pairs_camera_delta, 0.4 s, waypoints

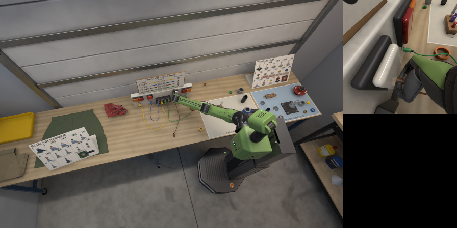R 39 -153 1842, -47 0 88, 88 -1 47, 3, tips 17 32 107, 18 55 109, 7 45 63, -10 43 56. Base. Camera 1600, 0 -46 -89

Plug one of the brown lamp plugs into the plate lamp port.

position x=-3 y=-8 z=+3 rotation rx=+0.0 ry=-0.4 rz=+0.1 grip=-3 thumb thumb_x=+2 thumb_y=+14 thumb_z=-9 index index_x=+4 index_y=-19 index_z=-14 middle middle_x=+0 middle_y=+0 middle_z=+0 ring ring_x=+0 ring_y=+1 ring_z=-1
